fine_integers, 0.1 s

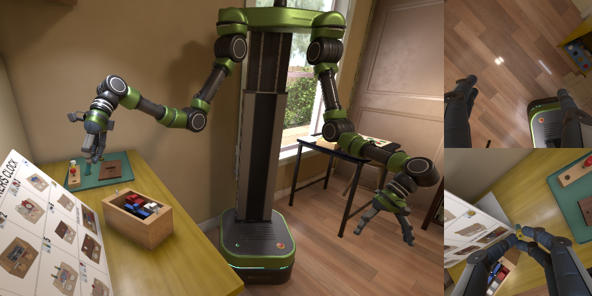R 552 -664 991, 21 -22 -95, -98 -12 -18, 0, tips 0 -8 145, 12 14 147, -12 3 144. L 613 281 767, 22 -6 -97, -25 -97 0, 126, tips 0 75 145, 12 -74 147, -12 -74 147. Base. Camera 1159 -273 1258, -94 2 -34, 1 100 3
55220,-66449,99107,22829,-20651,4746,6,0,-845,14478,1151,1436,14671,-1151,305,14409,61287,28128,76680,30678,-3874,3595,12610,0,7519,14543,1152,-7409,14653,-1152,-7409,14653,0,0,0

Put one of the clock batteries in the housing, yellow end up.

59571,-60672,99923,24511,-18860,4673,0,0,-300,14263,1152,504,14358,-1152,244,14355,61275,28124,76679,30664,-3871,3612,12610,0,7519,14542,1151,-7410,14652,-1151,-7410,14652,0,5,3
